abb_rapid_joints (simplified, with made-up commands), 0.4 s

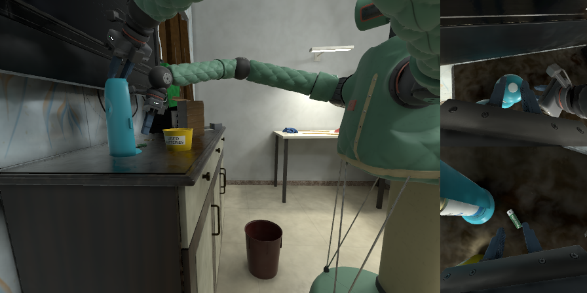R joints 109 15 -114 77 104 -58 -156, 950 75 1012, 28 20 -94, 57 -82 0, 35. L joints 106 44 -92 92 82 -59 -151, 964 192 1191, 63 -28 -72, -41 -91 0, 28. Torso joints 604. Base. Camera 598 786 1077, 9 -98 -17, -100 -9 -2
T_ROB_R: MoveAbsJ [109.0,15.3,-113.7,77.3,103.9,-58.0,-155.5], v10, fine, tool0;
T_ROB_R: g_MoveTo 34.6;
T_ROB_L: MoveAbsJ [105.9,44.1,-92.0,92.0,81.8,-59.0,-151.4], v10, fine, tool0;
T_ROB_L: g_MoveTo 28.4;
Set_torso [604.4];
Set_base [0.0,0.0,0.0];

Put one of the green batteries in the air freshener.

T_ROB_R: MoveAbsJ [107.0,14.1,-113.3,74.7,103.4,-57.7,-156.6], v80, fine, tool0;
T_ROB_L: MoveAbsJ [105.4,43.8,-92.5,91.4,82.3,-59.5,-151.9], v30, fine, tool0;
T_ROB_L: g_MoveTo 28.5;
Set_torso [603.3];
Set_base [0.0,0.2,0.0];
